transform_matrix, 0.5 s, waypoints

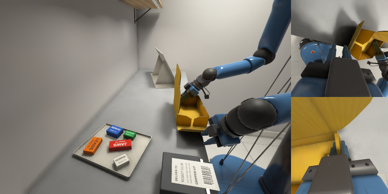R 528 -99 28, 66 3 -75, 6 -100 1, 13. L 439 247 50, 26 -49 -83, 24 -80 55, 23. Base. Camera 595 693 423, 16 -89 -44, -98 -18 0
right matrix: 0.750 0.058 0.659 0.528 0.047 -0.998 0.034 -0.099 0.660 0.005 -0.751 0.028; gripper: 0.013
left matrix: 0.934 0.241 0.262 0.439 0.345 -0.799 -0.493 0.247 0.091 0.551 -0.830 0.050; gripper: 0.023
base: 0.000 0.000 0.000

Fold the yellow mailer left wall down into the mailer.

right matrix: 0.742 0.058 0.668 0.528 0.047 -0.998 0.035 -0.099 0.669 0.005 -0.744 0.015; gripper: 0.004
left matrix: 0.924 0.094 0.371 0.498 0.268 -0.852 -0.450 0.215 0.274 0.515 -0.812 0.094; gripper: 0.046
